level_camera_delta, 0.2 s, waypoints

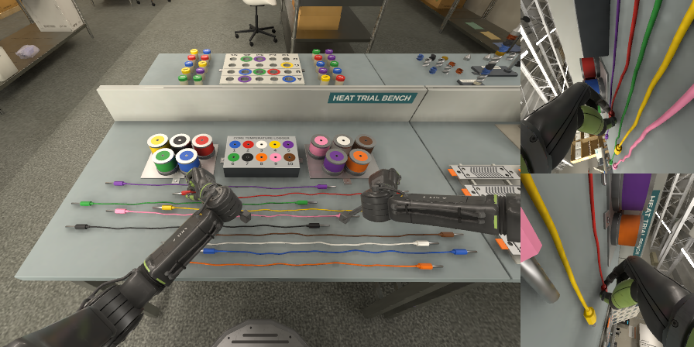R 402 579 410, 78 61 11, -9 -6 99, 1, tips 13 36 124, 16 59 125, 6 44 64, -9 41 57, -22 41 52. L -215 574 409, -78 62 11, -9 5 -99, 1, tips 18 -35 125, 16 -58 126, 6 -44 63, -10 -41 57, -22 -41 51. Base. Head 0 50. Camera 590, 0 77 64, 100 0 0

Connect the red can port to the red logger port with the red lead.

R501501500500500500499t504520492i503482492m500501499r499501499l500501499 L500504503500500500499t502489497i501510497m500500500r500499499l500499499 B500500500
